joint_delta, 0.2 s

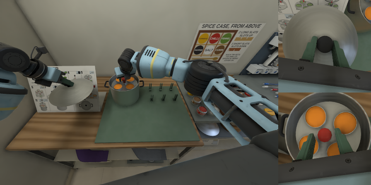R joints 108 9 -91 61 69 -64 43, 697 -30 179, 49 12 -87, 23 -97 0, 44. L joints 79 35 -31 99 56 -99 12, 601 246 265, 45 -22 -86, -43 -90 1, 33. Torso joints 454. Base. Head -12 45. Camera 165 -16 571, 69 -15 -71, -21 -98 0

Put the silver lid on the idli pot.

R519560499597500490560500 L510460474515476487544490 T501 B500500500
